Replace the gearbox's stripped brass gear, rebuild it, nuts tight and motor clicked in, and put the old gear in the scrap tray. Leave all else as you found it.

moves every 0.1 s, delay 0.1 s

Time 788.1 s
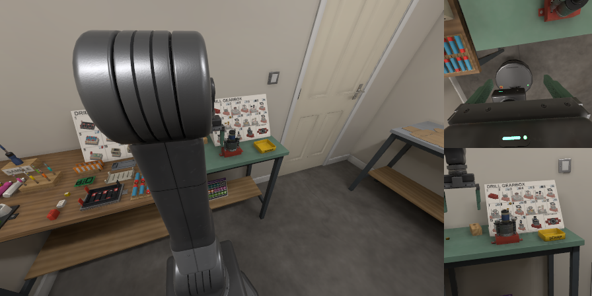C536 R485594374500600500597500526110e485511285

hold
B505500500
B518500500
B534500500
B542500500
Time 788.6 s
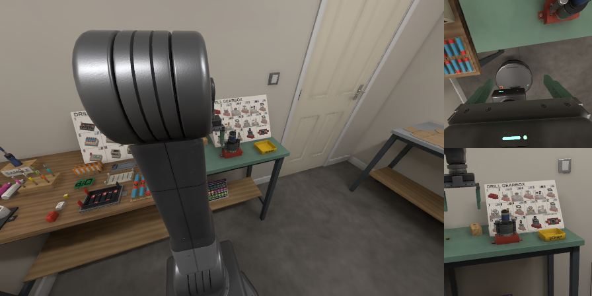C536 R485593375500600500597500526110e485511284

R499501503 B537500500
B522500500
hold
hold
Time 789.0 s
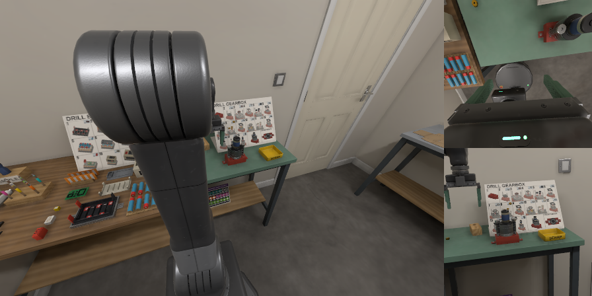C537 R485594374500600499597500526110e485511284

hold
hold
hold
hold
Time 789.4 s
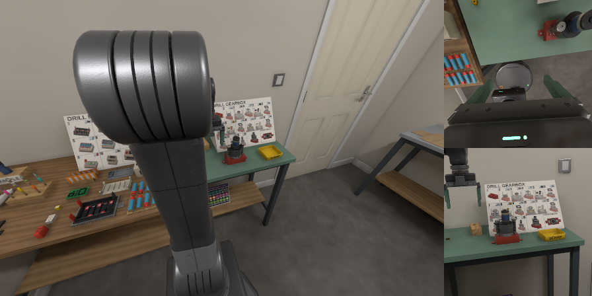C536 R485594374500600500597500526110e485511285

hold
R506499506500501500460
R513498513500503500460
R522497523500506500460
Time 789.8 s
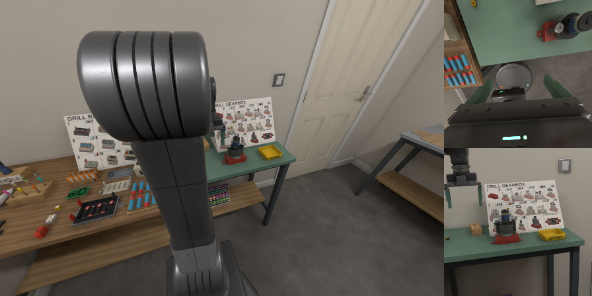C536 R487593376500600500597500525110e485511286

R529495530500507500500
R533496535500508500460
R535496536501509500473
R536497537501509499500
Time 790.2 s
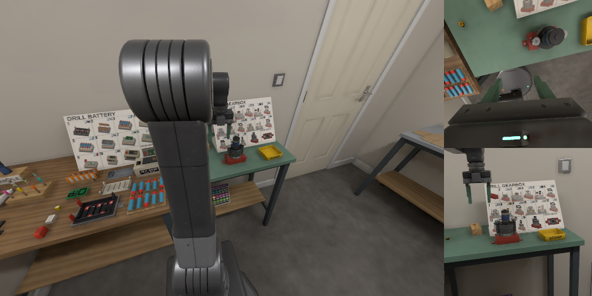C536 R499592389499600500599501514060e485513298

R535498536500509499500
R533499535500508500500
R532501533500508500500
R526504527501507499500
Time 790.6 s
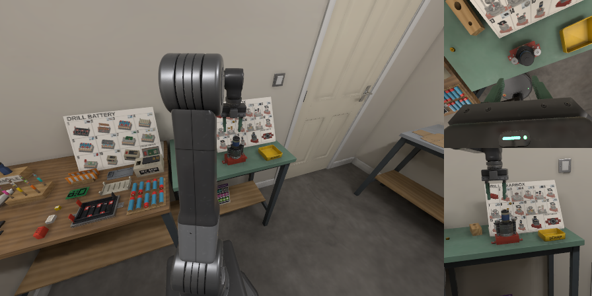C536 R514591405499600500600501501060e489517315

R519506519501505499500
R510507510
R504508503
R500506499500500500500
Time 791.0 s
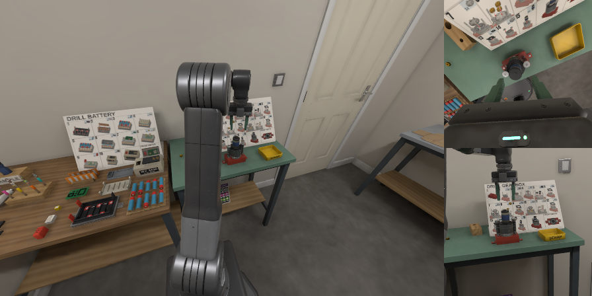C536 R521594412500600500600500495060e492522325

hold
hold
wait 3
R499498498
R499498497
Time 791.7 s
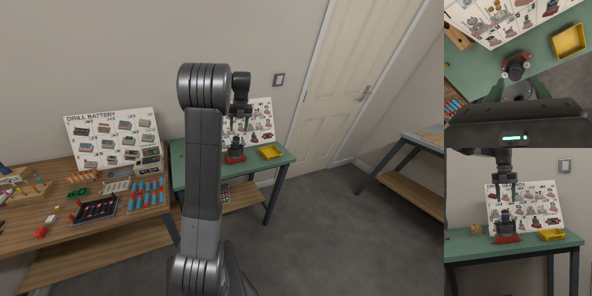C536 R521595412500600500600500495060e492522326

hold
hold
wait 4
R497508498
R495516497
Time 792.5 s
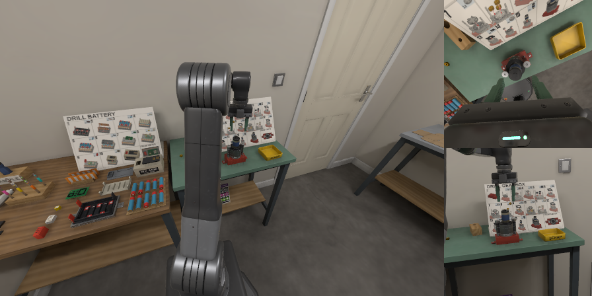C536 R521595412500600500600500495060e492522325

R495521496
R496522497
R497525498
R498527498
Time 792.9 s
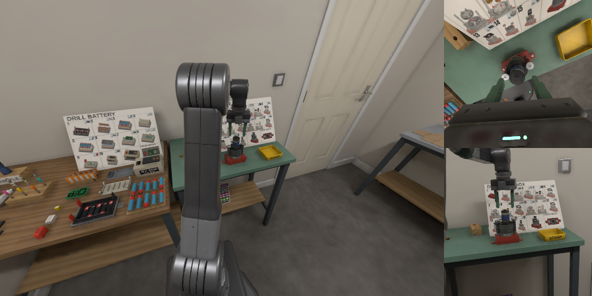C536 R519604411500600500600500495060e492522326

R499523498
R500516499
R500508499
hold
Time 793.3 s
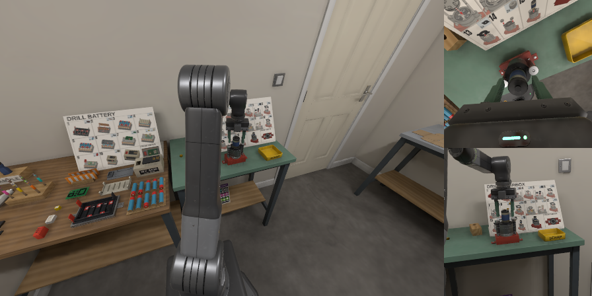C536 R519613411500600500600500495060e492523328

hold
R499498498500500500460
R499498498500500500460
R499499499500500500460
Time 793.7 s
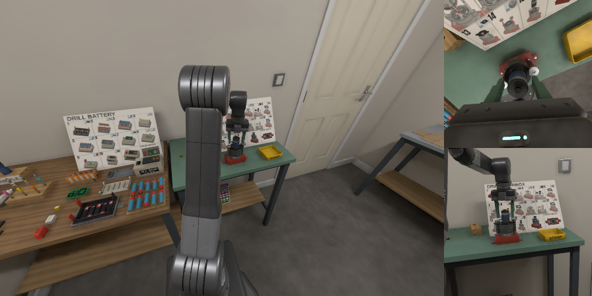C536 R519614411500600500600500495060e492523328

hold
R500499499500500500460
R500499499501500500490
R500499499501500500490
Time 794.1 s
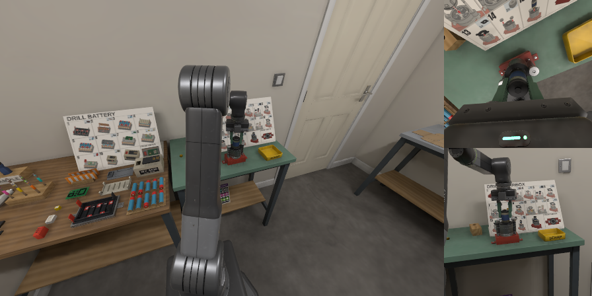C536 R519614411500600500600500495038e492523329

R500499499500500500490
hold
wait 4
R500499499500492500500
R500498499500485500500
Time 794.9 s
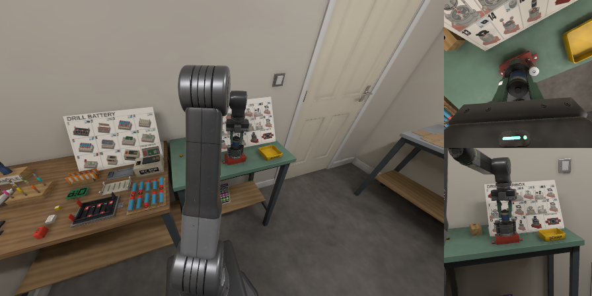C536 R519614411500600500600500496038e492523328

R499495499500482500500
R499492499501481500500
R499491499501481500500
R499492498500482500500
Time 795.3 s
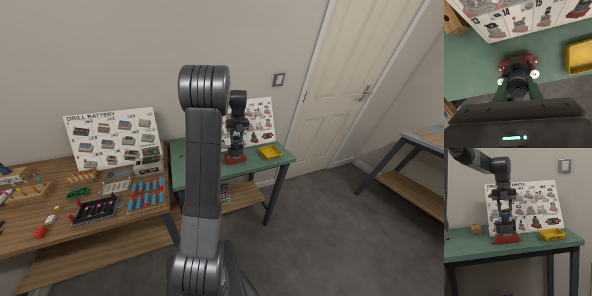C536 R519613411500600500598500521038e492523328

R500496499500484500500
R500496499500484500500
R500496499500486500500
R499497499500488500500
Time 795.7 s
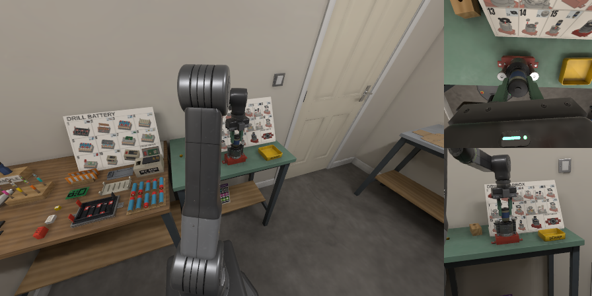C536 R519611411500600500590500544037e492523327

hold
R499498498500498500500
hold
hold
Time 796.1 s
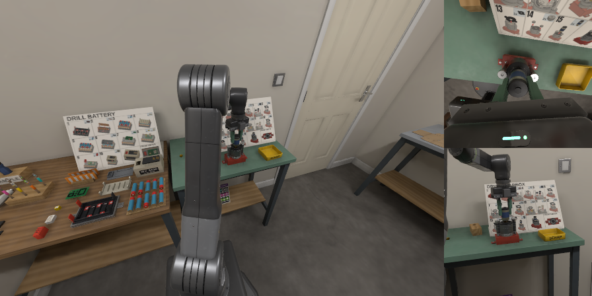C536 R519611411500600500586500552037e492523327

R500490499
R500481499
R498478499
R495480500500503500500
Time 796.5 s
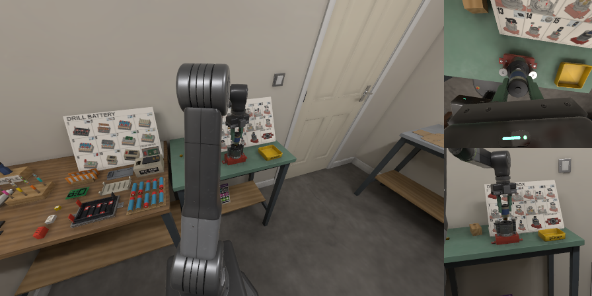C536 R519606411500600500586500551037e492522326

R485483503500510500500
R474484507501518500500
R461486513500528500500
R453487519500537500500
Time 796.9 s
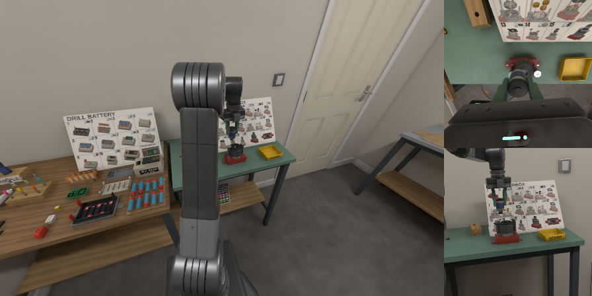C536 R511599413500600500594500534037e489522325

R448490525500542500500
R448492530500545500500
R449496534500546500500
R452500537501546501500
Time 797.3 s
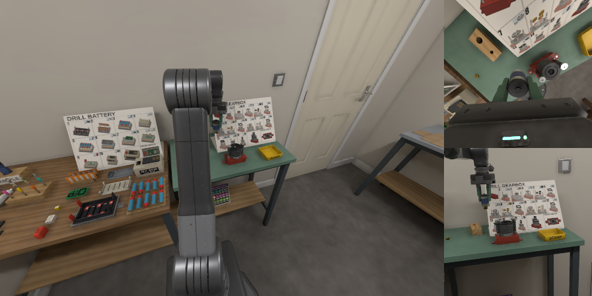C536 R490596425501600499596499472037e482525332

R455504540501545501500
R460508542501544500500
R466516540500539500500
R474521535501533500500
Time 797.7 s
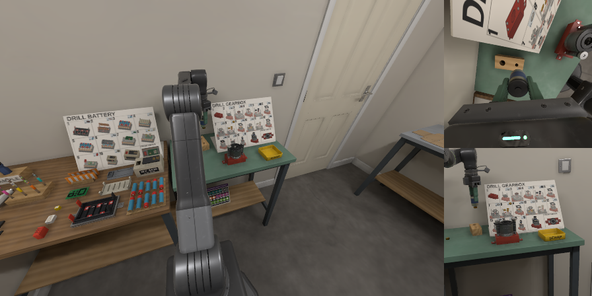C536 R471599443501600500559499420037e473537348

R483524525501523501500
R491525515501514501500
R497520506
R500514501500502500500
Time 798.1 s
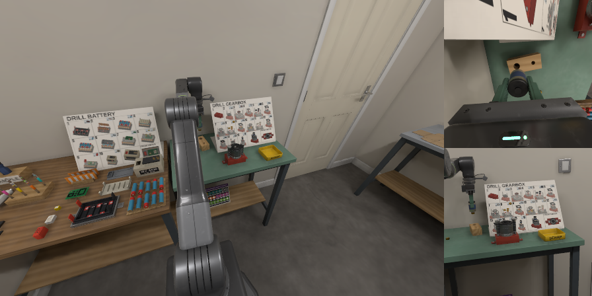C536 R464610453500600500533500406037e468549359

R501506499
R501502499
hold
hold
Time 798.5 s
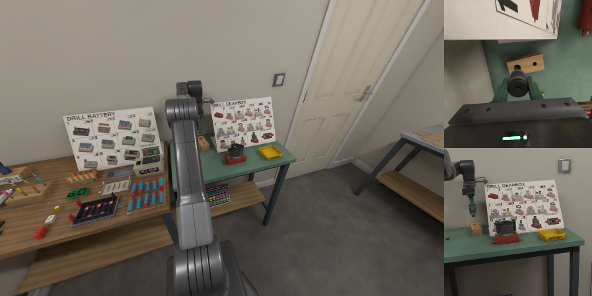C536 R465613453500600500532500405037e468550360

hold
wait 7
R500506500
R500514500
R500521500
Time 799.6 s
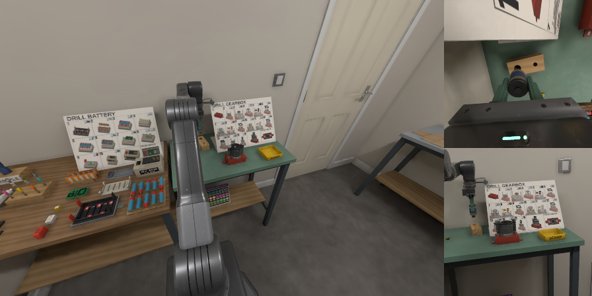C536 R465615453500600500533500405037e468550360

R500521500
R500518499
R500513499
R500510499
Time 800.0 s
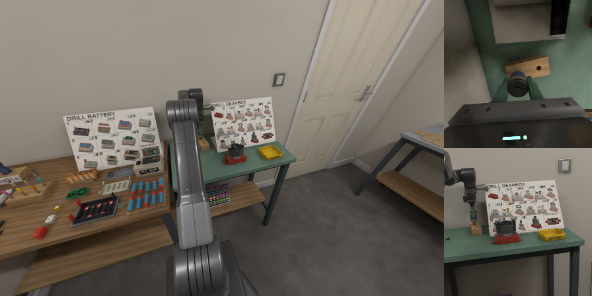C536 R465624453500600500533500405037e468552361

R500509499
R500508499
R500507499
hold
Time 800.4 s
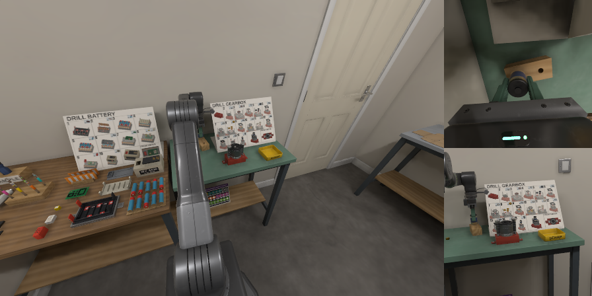C536 R465628453500600500533500405037e468553362

hold
hold
R500500499500500500519
hold
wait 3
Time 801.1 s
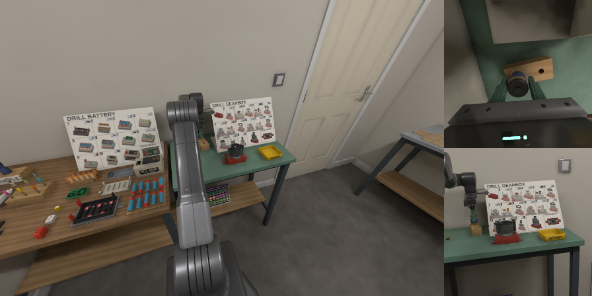C536 R464629454500600500533500405054e468553362

hold
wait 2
R500490499
R500481499
R500474499
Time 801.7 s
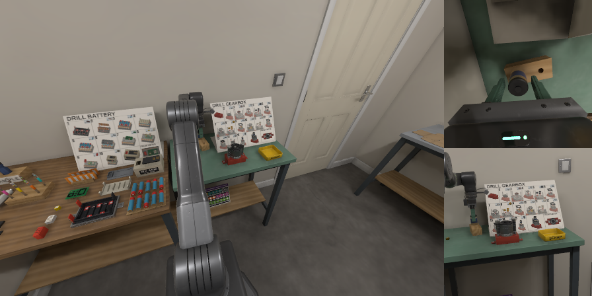C536 R464626453500600500533500405056e468553362

R500472498500501500500
R501474492500504500500
R502477483500509500477
R505481469500519500500
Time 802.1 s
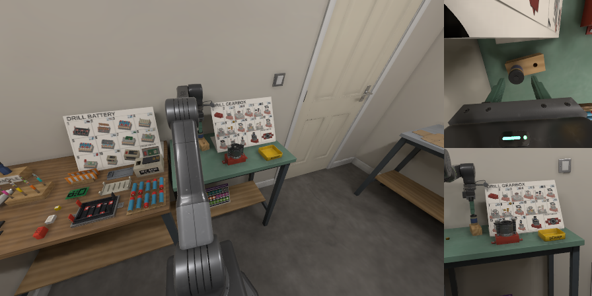C536 R465616451500600500529500404056e468550360

R509484456500528500500
R517488448500535500500
R524491446500540500500
R532495449500544500500
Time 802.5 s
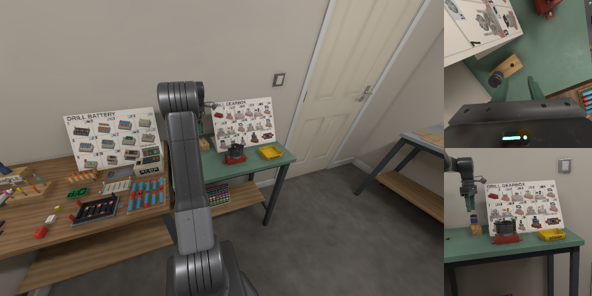C536 R470610433500600500485500401034e472534345

R538497454499545500500
R544500460499545500500
R548502466500544500500
R549504474500539499500
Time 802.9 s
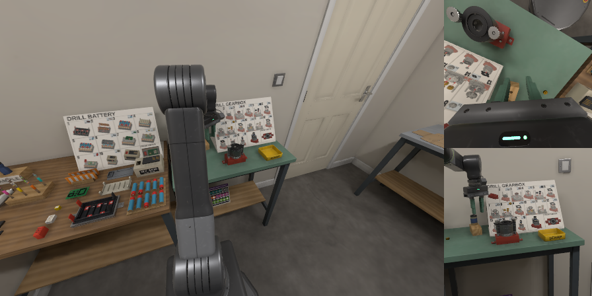C536 R487609415499600500427500431033e479523328

R546505481499534499500
R539507488499527500500
R531507493500520500500
R521509496500512499500
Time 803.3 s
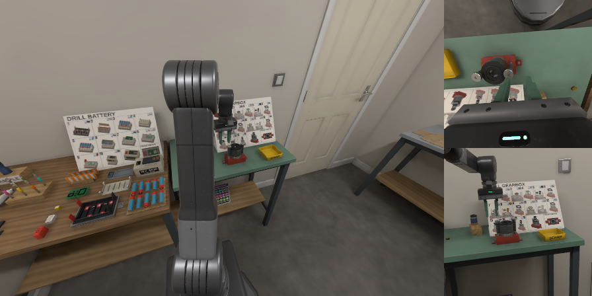C536 R505612408499600500404499471033e486521323

R512511498500507499500
R505512499
R501511499500500500467
R499507499
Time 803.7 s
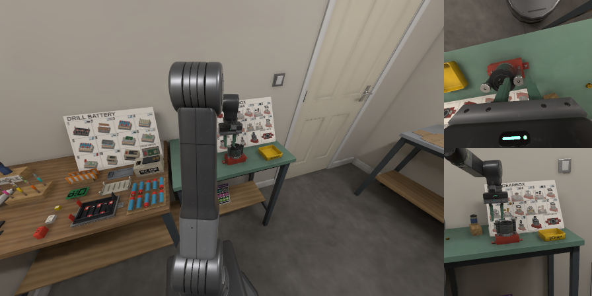C536 R510617407500600500402500480033e488521325

R499502499500500500500
hold
hold
hold
R500499499500490500500
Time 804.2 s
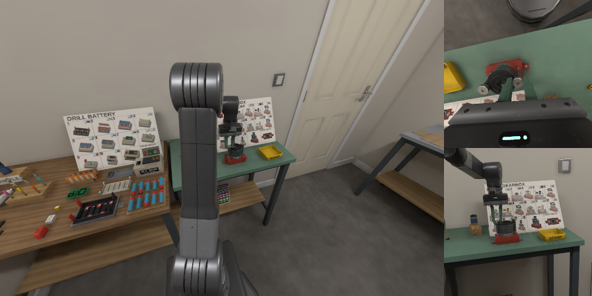C536 R510618407500600500402500480023e488522326

R500499499500478500500
R500499499500462500500
R500499499500450500500
R500499499500443500500
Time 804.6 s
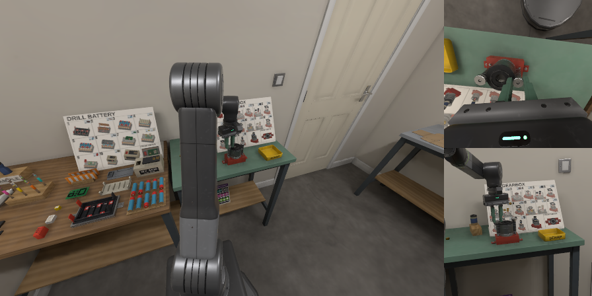C536 R510618407500600500418500443023e488522326

R500498499500442500500
R500499499500442500500
R499499499500442500500
R499499498500441500500
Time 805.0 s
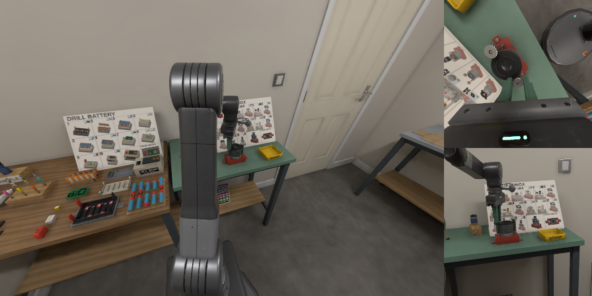C536 R510618408500600500489500401023e488522326

R499499498500441500500
R499499498500442500500
R499499498500442500500
R500499497500442500500
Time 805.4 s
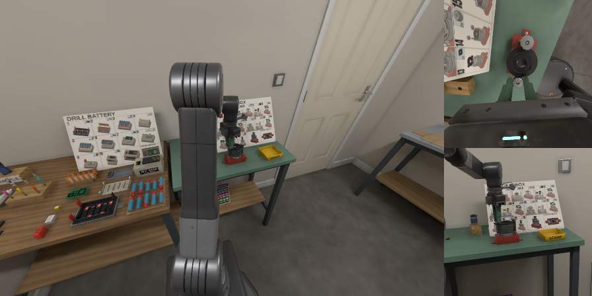C536 R510618408500600500568500427023e488522325

R500499497500441500500
R500499497499441500500
R500499497499442500500
R500499497499442500500
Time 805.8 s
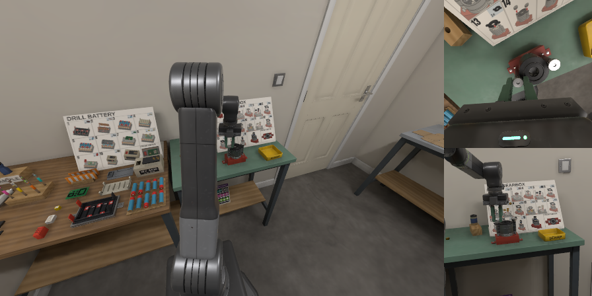C536 R510618408500600500600500504023e489522325

R500499497500442500500
R500499497500442499500
R501499497500442499500
R501499498499441499500
